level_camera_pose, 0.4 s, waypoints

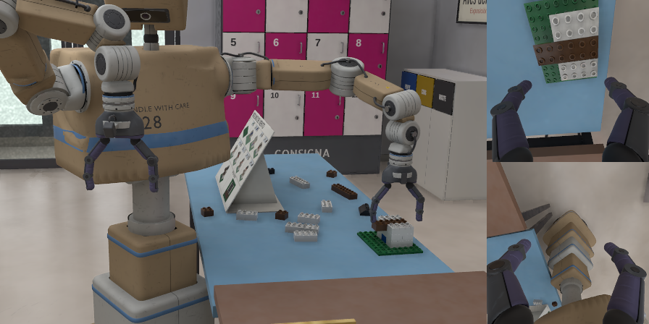R -234 333 1127, 0 100 0, -100 0 8, 110, tips 0 -63 146, 0 63 146. L 420 535 1532, 0 100 0, 100 0 9, 109, tips 0 63 146, 0 -63 147. Base. Camera 629, 0 24 97, 100 -1 0
R442583532500600500400500508110t500500500i500500500 L605634633500600500600500509109t500500500i500500500 B500500500

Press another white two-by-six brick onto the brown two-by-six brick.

L588638622500600500592500460110
